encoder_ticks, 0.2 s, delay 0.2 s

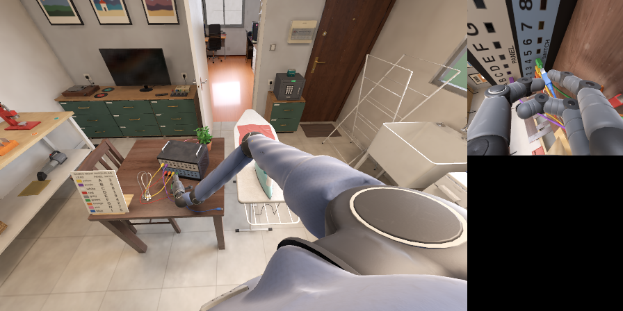R joints 65 23 -124 81 29 -64 -71, 927 -88 832, 92 -7 -40, -38 22 -90, 0, tips 0 -11 166, 15 13 176, -15 -25 119. Torso joints 917. Base. Camera 128 -50 1737, 61 -39 -69, -54 -84 0
2783,2309,632,2975,2381,1323,1240,0,0,-11,166,15,13,176,-15,-25,119,917,0,0,2048

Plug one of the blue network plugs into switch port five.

2718,2258,538,2810,2739,1428,1262,0,0,-2,160,15,-2,170,-15,-25,119,916,0,0,2047
